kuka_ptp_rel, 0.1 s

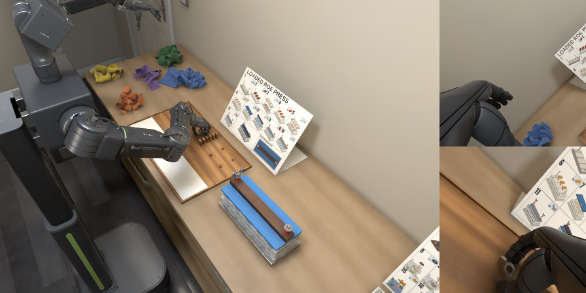R joints 54 3 -85 64 18 -66 80, 569 45 20, 0 0 -100, 100 -9 0, 32, tips 12 17 104, 20 62 105, 5 61 105, -8 33 56, -18 33 50. L joints 138 79 -115 113 83 -64 31, 512 347 452, 20 -2 -98, -98 9 -20, 81, tips 13 10 103, 18 -89 104, 3 -90 105, -11 -90 102, -24 -88 86. Torso joints 860. Base. Camera 17 -951 1082, 39 58 -71, 84 -55 0

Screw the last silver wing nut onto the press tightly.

R: GRIP(26.2)
R: SET_thumb({thumb_x -0.1, thumb_y 2.6, thumb_z 0.0})
R: SET_index({index_x 0.0, index_y -2.1, index_z 0.0})
R: SET_middle({middle_x 0.0, middle_y -2.8, middle_z -0.2})
